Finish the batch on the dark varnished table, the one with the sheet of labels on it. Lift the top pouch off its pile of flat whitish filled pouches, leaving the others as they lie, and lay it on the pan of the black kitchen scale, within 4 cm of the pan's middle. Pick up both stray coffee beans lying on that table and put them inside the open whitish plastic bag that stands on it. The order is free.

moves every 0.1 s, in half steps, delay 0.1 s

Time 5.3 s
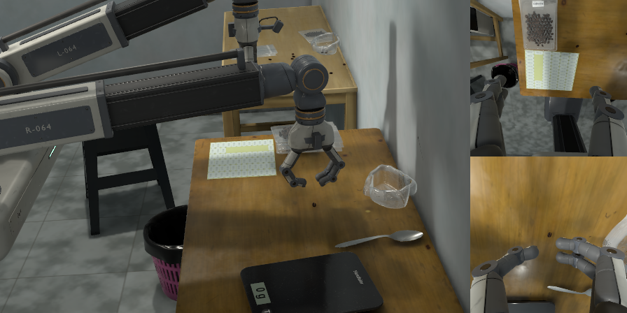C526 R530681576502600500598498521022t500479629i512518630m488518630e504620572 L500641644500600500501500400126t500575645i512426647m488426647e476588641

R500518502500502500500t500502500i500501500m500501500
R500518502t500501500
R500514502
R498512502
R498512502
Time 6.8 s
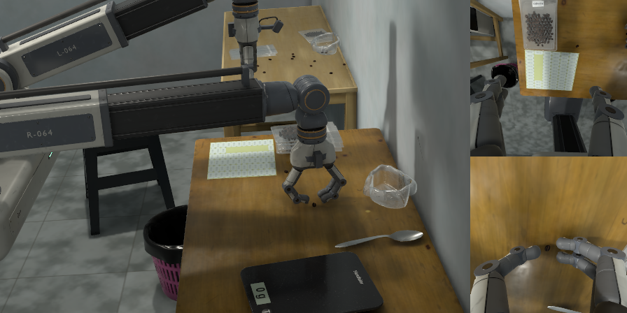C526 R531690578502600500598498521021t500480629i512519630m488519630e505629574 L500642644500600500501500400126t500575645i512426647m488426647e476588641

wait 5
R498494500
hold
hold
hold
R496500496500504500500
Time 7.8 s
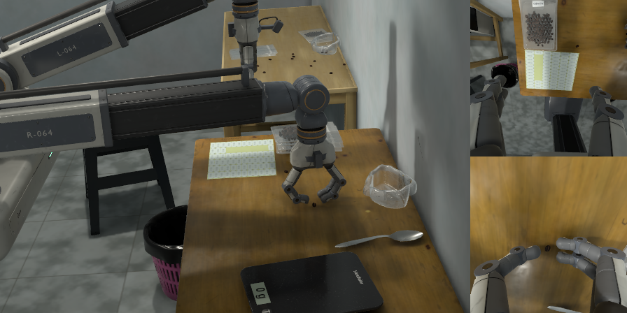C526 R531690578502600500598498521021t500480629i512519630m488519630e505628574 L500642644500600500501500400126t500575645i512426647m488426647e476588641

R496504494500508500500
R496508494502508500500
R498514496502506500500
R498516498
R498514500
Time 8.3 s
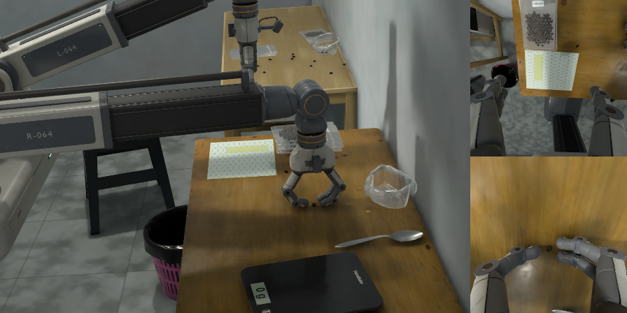C526 R531693577502600501599498515021t500480629i512519630m488519630e504631572 L500641644500600500501500400126t500575645i512426647m488426647e476588641

R498516500t500500501i500500501m500500501
Ri500501501m500501501
Rt500501501i500499501m500499501
Rt500503500i500497500m500498500
Rt500504500m500497500
Ri500497500
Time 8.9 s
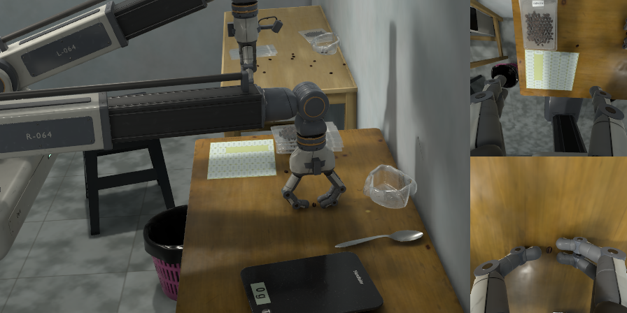C526 R531693577502600501599498515018t500483627i512517629m488518629e504631572 L500641644500600500501500400126t500575645i512426647m488426647e476588641

R498514500
Ri500499501
Rt500499501i500500501
Rt500499502m500500502
R496512500t500498502i500501502
R496502500m500501502
R496494502t500497503
R498492508i500501501
R499494512i500501501
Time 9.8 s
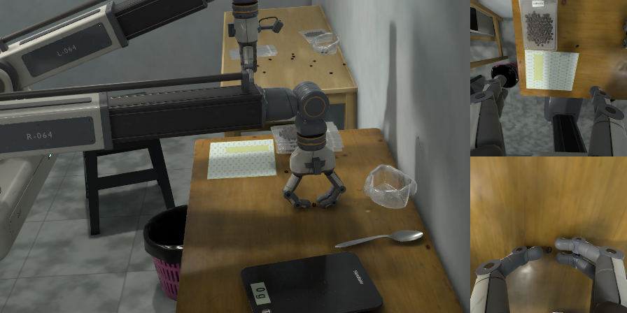C526 R531693577502600501599498515018t500483628i512517630m488517630e504631573 L500642644500600500501500400126t500575645i512426647m488426647e476588641

R500496508t500498501i500501501m500501501
hold
R500500500i500501500
R500502500t500499500
hold
R498502500
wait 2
Rt500499501
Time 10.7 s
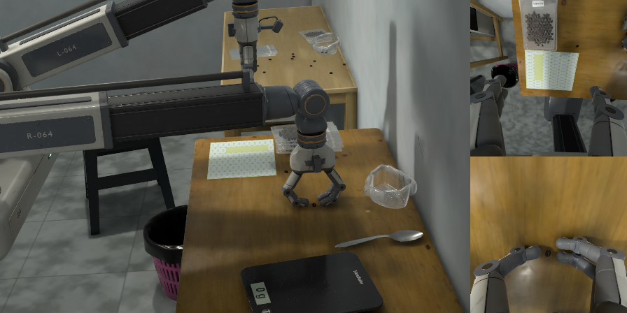C526 R531693578502600501599498515021t500480629i512518630m488518630e505631574 L500641644500600500501500400126t500575645i512426647m488426647e476588641

hold
Rm500501500
hold
Rm500501501
Ri500501501m500501501
Rt500503501i500496501m500497501
Rt500504501m500496501
Rt500504500i500495500m500495500
Rt500504500i500495500m500495500
Ri500495500m500495500
Rt500503500i500495500m500495500
Rt500503500i500495500m500495500
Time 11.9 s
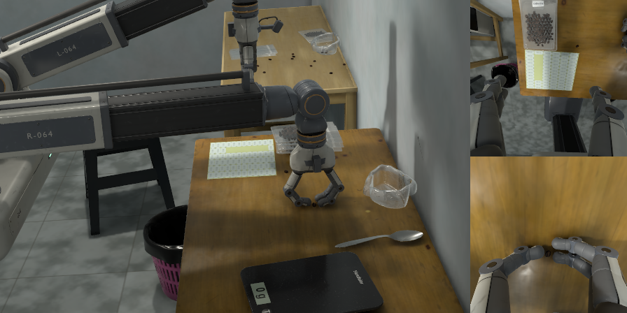C526 R531693578502600501599498515007t500486629i512510630m488511630e505631574 L500641644500600500501500400126t500575645i512426647m488426647e476588641

Rt500503500i500495500m500495500
Rt500503500i500495500m500496500
Rt500504501m500496501
Rt500499500i500501500m500501500
Rt500501499i500500499m500499499
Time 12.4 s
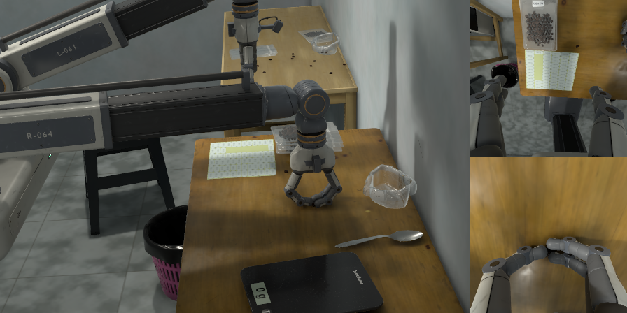C526 R531693578502600501599498515000t500490629i512505630m488507631e505631574 L500641644500600500501500400126t500575645i512426647m488426647e476588641

hold
Rt500502499i500498499m500497499
hold
hold
R498494500t500501500m500498500
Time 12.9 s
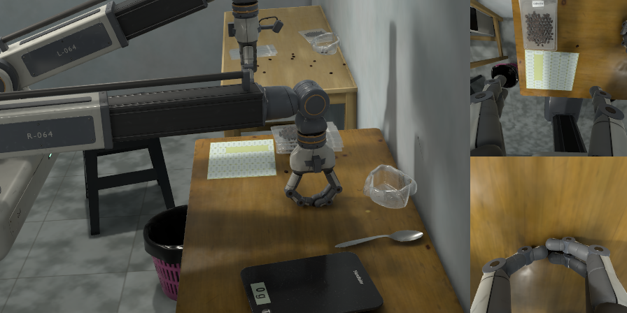C526 R531693578502600501599498515000t500490628i512504629m488507630e505631574 L500641644500600500501500400126t500575645i512426647m488426647e476588641

R498486500i500500501
R498480500
R498478498
R498474498t500501500m500499500
R498470500
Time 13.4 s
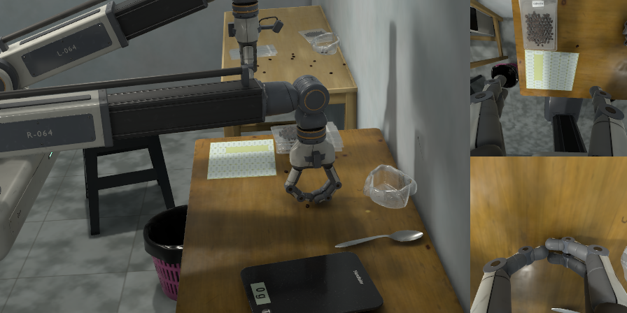C526 R531689578502600501599498515000t500491628i512504630m488505630e505627574 L500641644500600500501500400126t500575645i512426647m488426647e476588641

R500464500m500499500
R500462500i500499500
R498476500
R498490500
hold
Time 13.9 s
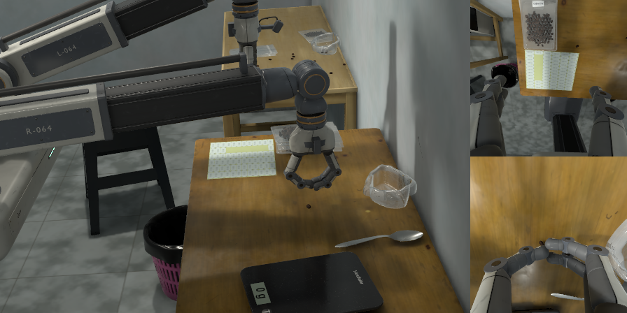C526 R531682578502600501599498515000t500492628i512503630m488504630e505622574 L500641644500600500501500400126t500575645i512426647m488426647e476588641

hold
R496498498500492500500t500499501i500501500m500501500
R494498498500484500500t500495501i500507501m500506501
R492496498500478500500t500490501i500513501m500512501
R492496498500472500500t500490501i500514501m500513501
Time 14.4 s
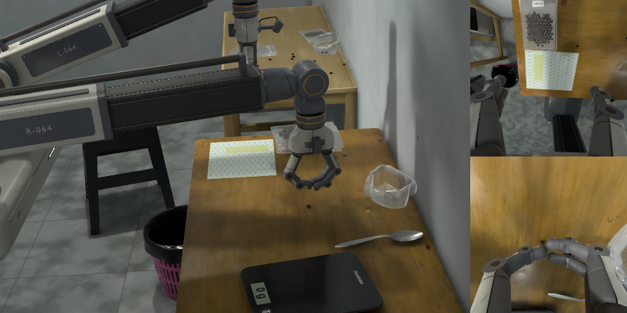C526 R530682578502600501597498526005t500487629i512509631m488509630e504622573 L500642644500600500501500400126t500575645i512426647m488426647e476588641

R490496497500468500500i500509500
R490498497498466500500m500505500
R490498497498464502500
R488498497500464502500
R490502497500468500500
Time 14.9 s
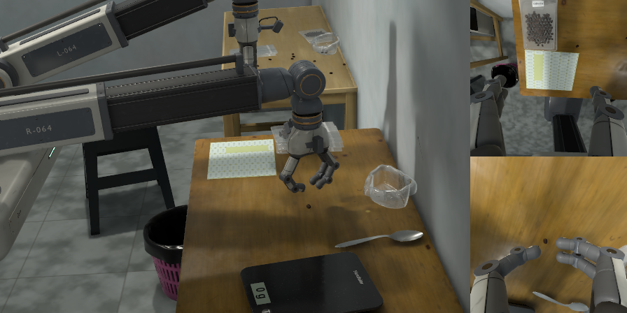C526 R528682577501600500583500555021t500480630i512518631m488519631e502622573 L500642644500600500501500400126t500575645i512426647m488426647e476588641

R490510497500472500500
R494518498500480500500
R496522498500488500500
R498516500
R498508500
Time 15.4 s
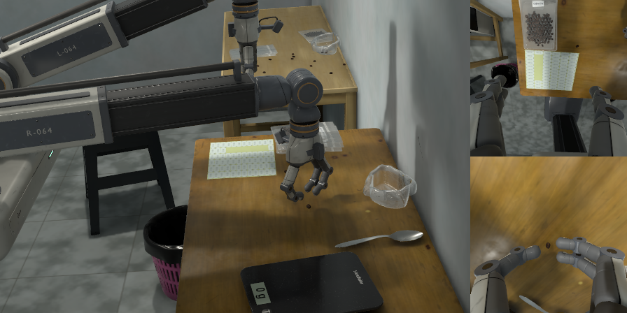C526 R527687577500600500573500568021t500480630i512518631m488519631e501626573 L500642644500600500501500400126t500575645i512426647m488426647e476588641

R498500500500500500500
hold
hold
hold
R498498500
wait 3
R498500498500504500500
R498504498500510500500
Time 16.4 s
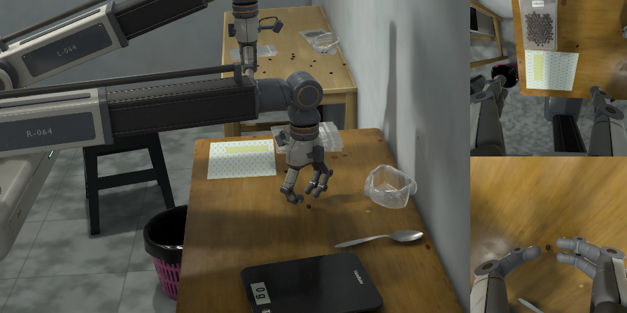C526 R527688577500600500574500567021t500480630i512518631m488519631e501627573 L500642644500600500501500400126t500575645i512426647m488426647e476588641

R500508500500510500500
R500512500
R498516500
R498516500
R498510500
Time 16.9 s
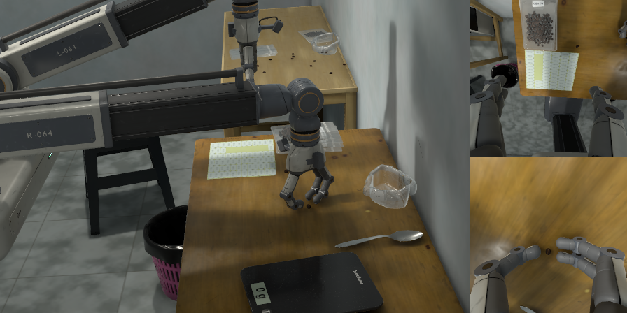C526 R527692577500600500577500564021t500480630i512518631m488519631e502630573 L500642644500600500501500400126t500575645i512426647m488426647e476588641

hold
hold
R498500500
Ri500501500
hold
hold
R498496498
R498492496
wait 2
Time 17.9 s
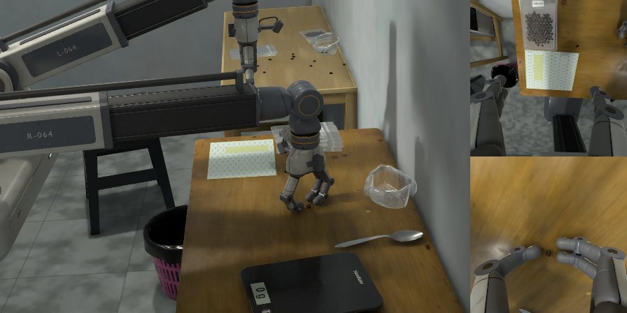C526 R527692576500600500577500564021t500480630i512519630m488519631e502630572 L500642644500600500501500400126t500575645i512426647m488426647e476588641

R498500500
R498502500
hold
R498500500
hold
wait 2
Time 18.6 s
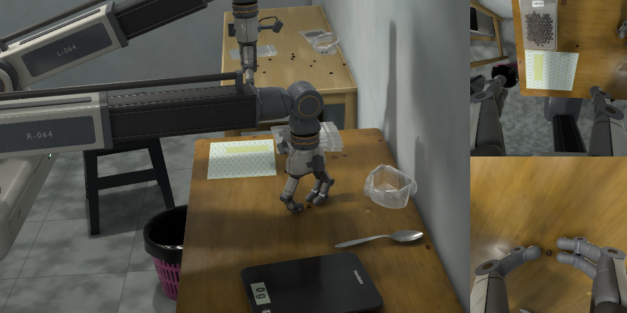C526 R527693577500600500577500564021t500480630i512519630m488519630e501631572 L500641644500600500501500400126t500575645i512426647m488426647e476588641

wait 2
Rt500505500i500495500m500495500
hold
Ri500495500m500495500
Rt500503500i500495500m500495500
Ri500495500m500495500
Rt500503500i500495500m500496500
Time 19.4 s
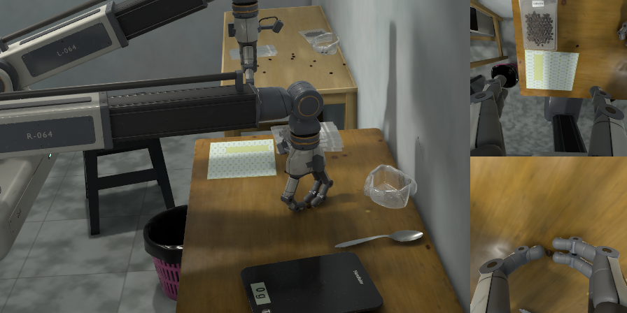C526 R527693577500600500577500564008t500486629i512512630m488511630e501631572 L500641644500600500501500400126t500575645i512426647m488426647e476588641

Rt500503500i500495500m500496500
Rt500504500i500496500m500496500
Rt500504500i500496500m500496500
Rt500504500i500497500m500496500
Rt500500499i500499500m500500501
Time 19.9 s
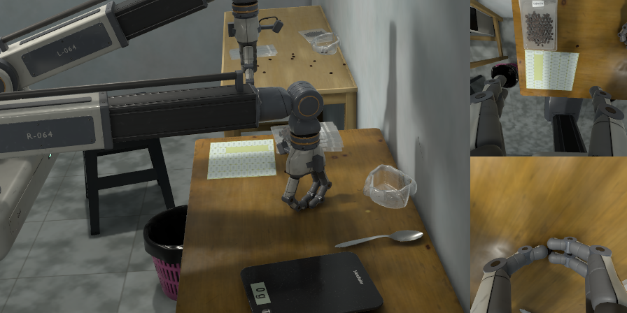C526 R527693577500600500577500564000t500491629i512505630m488506630e501631572 L500641644500600500501500400126t500575645i512426647m488426647e476588641

Rt500502498i500498499m500498499
Rt500502499i500498499
hold
hold
Ri500499500m500499500
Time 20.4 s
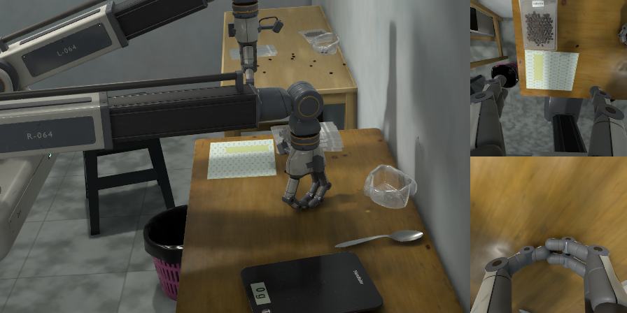C526 R527693577500600500577500564000t500493628i512504629m488504629e501631572 L500641644500600500501500400126t500575645i512426647m488426647e476588641

hold
R498496500t500499500i500501500m500501500
R498494500t500495501i500506501m500506501
Rt500489502i500513501m500512501
Rt500489501i500513501m500513501
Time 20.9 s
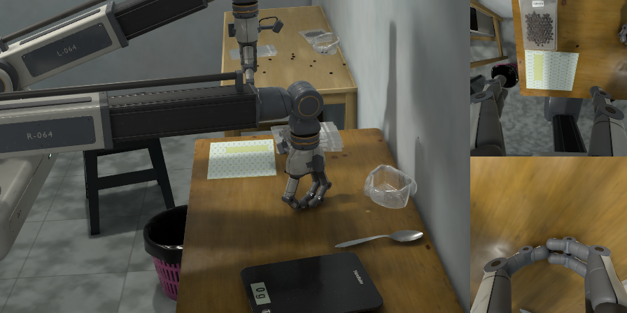C526 R527693577500600500577500564009t500486629i512512630m488512630e501630572 L500642644500600500501500400126t500575645i512426647m488426647e476588641

hold
hold
Ri500502500
hold
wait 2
R500488500500506500500
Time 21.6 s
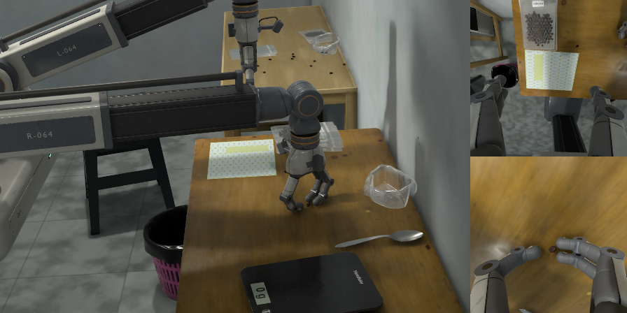C526 R527693577500600500577500564021t500480629i512518631m488518631e501630572 L500642644500600500501500400126t500575645i512426647m488426647e476588641

R500480500500512500500
R500484502500520500500
R500494502500528500500
R500498502500532500500
R500498504500534500500
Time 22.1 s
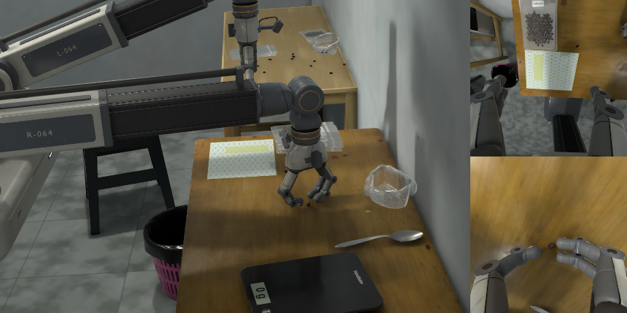C526 R527690577500600500590500544021t500480629i512518631m488518631e502628573 L500642644500600500501500400126t500575645i512426647m488426647e476588641

R500496504500534500500
R500496502500534500500
R500496502500536500500
R500498504500536500500
R500498504500534500500
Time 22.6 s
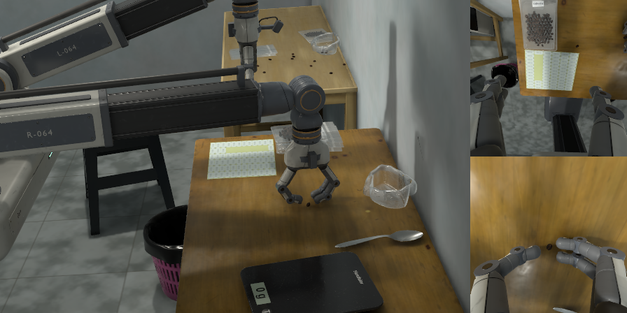C526 R527690578500600500599500515021t500480629i512518631m488518631e503628574 L500642644500600500501500400126t500575645i512426647m488426647e476588641

R500498502500534500500
R500496502500532500500
R500496502500528500500
R500496502500522500500
R500498502500516500500
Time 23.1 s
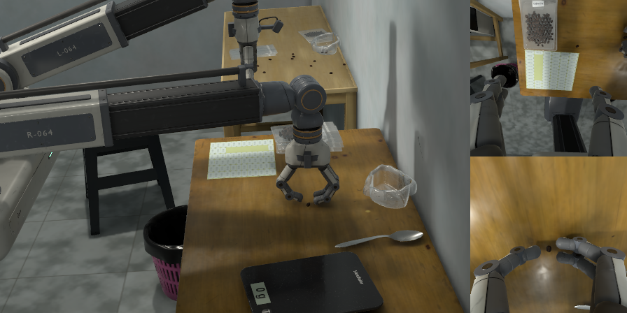C526 R528690579499600501599501486021t500480629i512518631m488518631e503628574 L500642644500600500501500400126t500575645i512426647m488426647e476588641

hold
R498500500
R498506500
R498512500
R498510500
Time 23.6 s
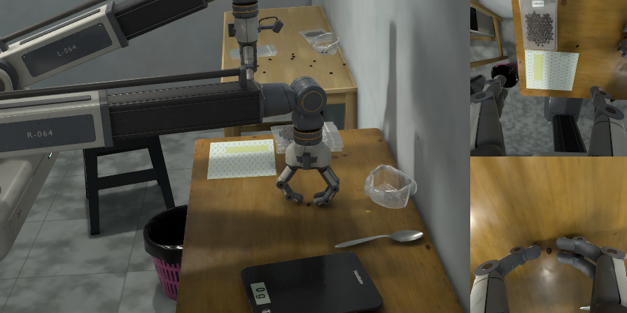C526 R528692579499600501599501484021t500480629i512518631m488518631e503630574 L500642644500600500501500400126t500575645i512426647m488426647e476588641

hold
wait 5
Rt500506500i500495500m500496500
hold
R498500498m500496500
Rt500503500i500496500m500496500
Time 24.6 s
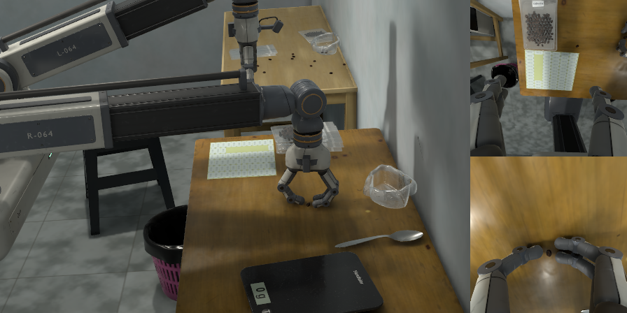C526 R528693579500600501599501484012t500485629i512515630m488515630e503631574 L500642644500600500501500400126t500575645i512426647m488426647e476588641

Ri500496501m500496501
Rt500503501i500496501m500496501
Rt500503500i500496500m500496500
Rt500504500i500495500m500495500
Rt500504500i500495500m500495500
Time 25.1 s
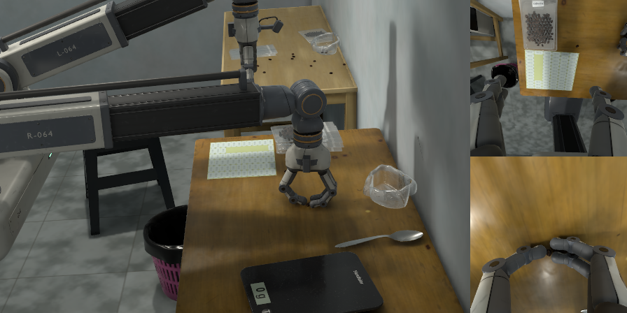C526 R528693579500600501599501484003t500489629i512509630m488510630e503631574 L500641644500600500501500400126t500575645i512426647m488426647e476588641

Rt500504500
R500500500t500499499i500501500m500501500
Rt500500498i500500499m500500499
hold
Rt500502499i500498500m500498500
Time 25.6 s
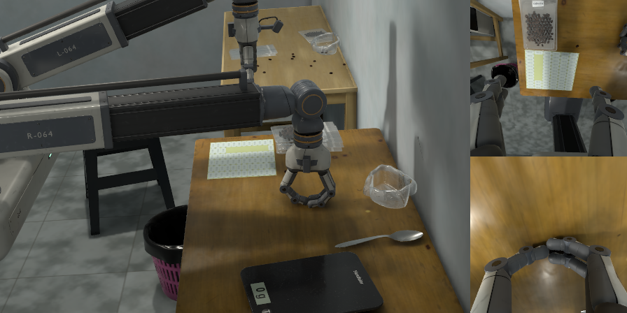C526 R528693579499600501599501484000t500492628i512505629m488506629e503631574 L500642644500600500501500400126t500575645i512426647m488426647e476588641

Rt500502500
Ri500499500
hold
R498496500t500499500i500501500m500501500
R498494500t500495501i500506501m500506501
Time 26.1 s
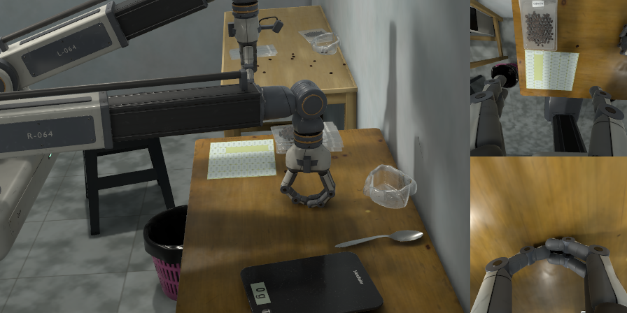C526 R528693579499600501599501484000t500493628i512504629m488505629e503631574 L500642644500600500501500400126t500575645i512426647m488426647e476588641

R498494500t500489502i500512501m500512501
R498494500t500488501i500513501m500512501
hold
hold
Rt500499500
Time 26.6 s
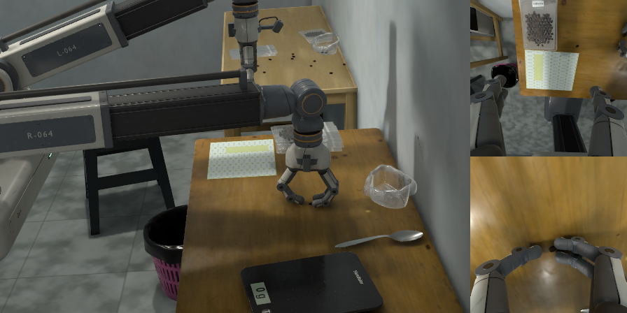C526 R528692579499600501599501484020t500481629i512518630m488517630e503630574 L500641644500600500501500400126t500575645i512426647m488426647e476588641

hold
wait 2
R498488500500506498500
R500482500500512498500
R500486500500518500500
R502494500500526500500
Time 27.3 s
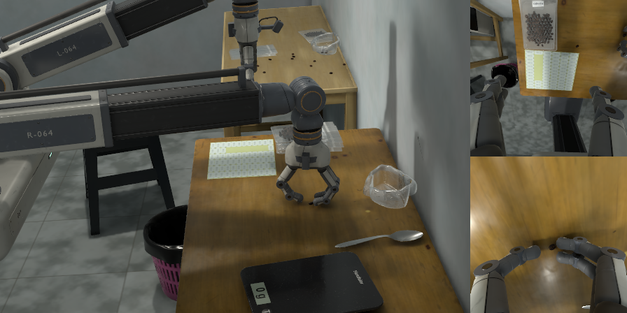C526 R528690579500600501597500476021t500480629i512519631m488518630e503629574 L500641644500600500501500400126t500575645i512426647m488426647e476588641

R502496500500532500500
R500496500500534500500
R500498500500534500500
R502498500500534500500
R502496500500534498500
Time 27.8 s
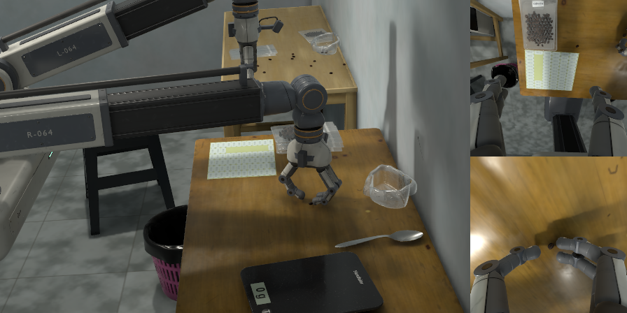C526 R529690579500600501585500447021t500480629i512519631m488518630e504629574 L500642644500600500501500400126t500575645i512426647m488426647e476588641

R502496500500534498500
R500496500500534500500
R502498500500536500500
R502498498500536500500
R502498498500534500500
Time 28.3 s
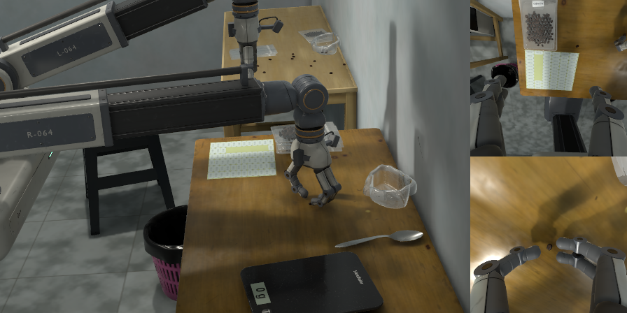C526 R530690579501600501562500422021t500480629i512519631m488518630e504628574 L500642644500600500501500400126t500575645i512426647m488426647e476588641

R500496500500530500500
R500496500500528498500
R500496500500522498500
R500498500500514500500
R500498500500508500500
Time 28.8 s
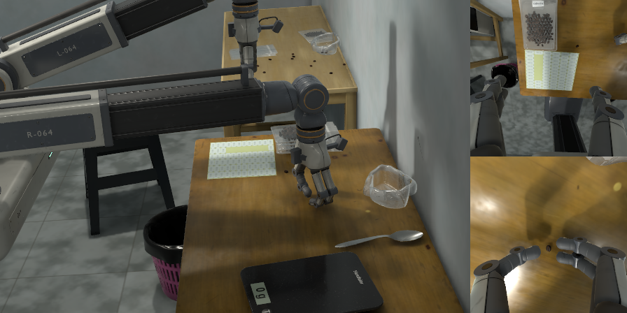C526 R531690579502600501543500410021t500480629i512519631m488518630e505628574 L500641644500600500501500400126t500575645i512426647m488426647e476588641

R498500500
R498506500
R498514500
R498510500
R498502500
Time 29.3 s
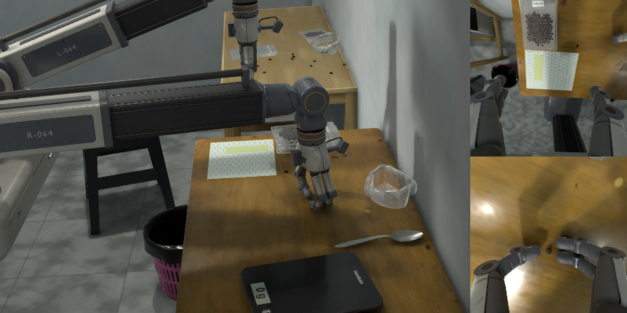C526 R531693579502600501541500409021t500480629i512519630m488518630e505631574 L500642644500600500501500400126t500575645i512426647m488426647e476588641

hold
hold
Rm500501501
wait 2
R498496500500496500500t500500501i500500501
R498494500500492500500
R498494502500488500500
R498494502500484500500
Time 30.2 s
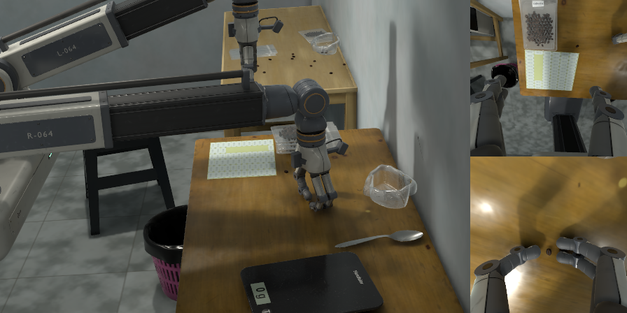C526 R531692579502600501545500411022t500480630i512519631m488519631e505630575 L500642644500600500501500400126t500575645i512426647m488426647e476588641

R500496500500486500500
R500496500500490500500
hold
R498498500
R498500500
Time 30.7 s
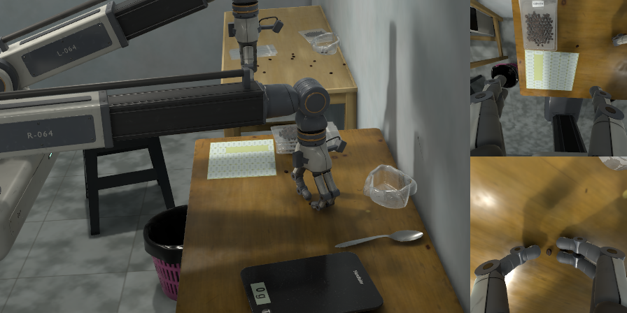C526 R531692580501600501553500415022t500480630i512519631m488519631e505630575 L500641644500600500501500400126t500575645i512426647m488426647e476588641

R498502500
hold
Rt500500499i500500499
R498502500
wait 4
Rt500505500i500496500m500495500
hold
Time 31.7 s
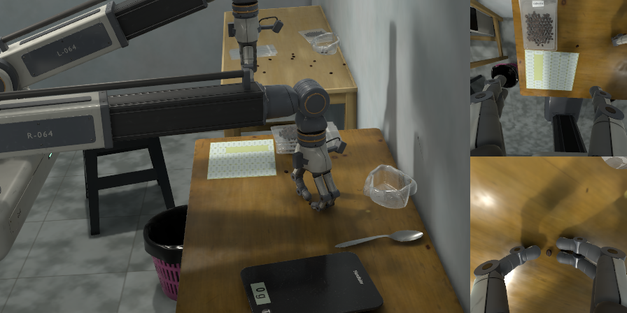C526 R531693579501600500553500415020t500481629i512518630m488518630e505631575 L500642644500600500501500400126t500575645i512426647m488426647e476588641

Ri500496501
Rt500503501i500496501m500496501
Ri500496501m500496501
Rt500503500i500495500m500496500
Rt500503500i500495500m500495500
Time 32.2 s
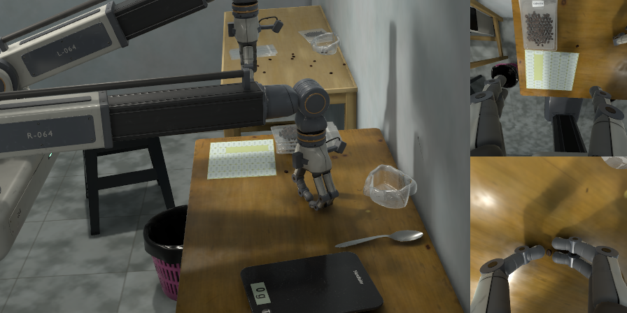C526 R531693580501600500553500415008t500487629i512511631m488511630e505631575 L500641644500600500501500400126t500575645i512426647m488426647e476588641

Rt500504500i500495500m500495500
Rt500504500i500495500m500496500
Rt500504500i500496500m500496500
Rt500499500i500499500m500499500
Rt500501499i500499499m500499499
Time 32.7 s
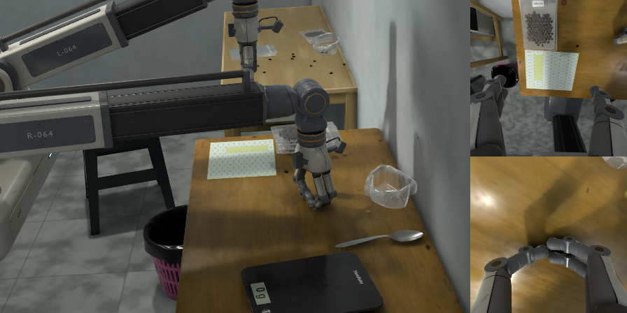C526 R531693580501600501553500415000t500491629i512505630m488506630e505631575 L500641644500600500501500400126t500575645i512426647m488426647e476588641

Rt500502499i500498499m500498499
hold
hold
hold
R498496500
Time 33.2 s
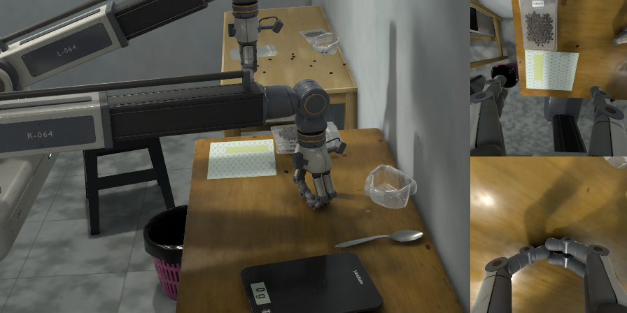C526 R531693580501600501553500415000t500493628i512504629m488504629e505631575 L500641644500600500501500400126t500575645i512426647m488426647e476588641

R498494500t500498500i500503501m500503501
Rt500492501i500510501m500510501
Rt500488501i500514501m500514501
Rt500490501
hold
